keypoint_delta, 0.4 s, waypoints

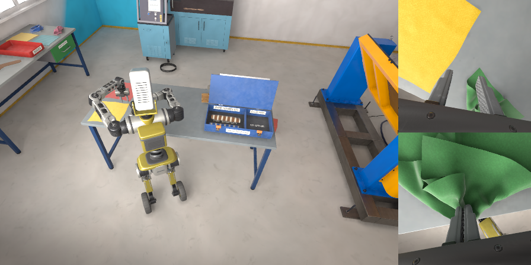R -484 1351 1344, 1 100 0, 99 -1 -14, 2. L -628 1255 1535, 0 100 -1, 98 0 21, 40. Base. Camera 1386, 2 73 68, 100 -2 0

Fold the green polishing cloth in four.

R501500501474500503524500496 L499499500501501500501501500
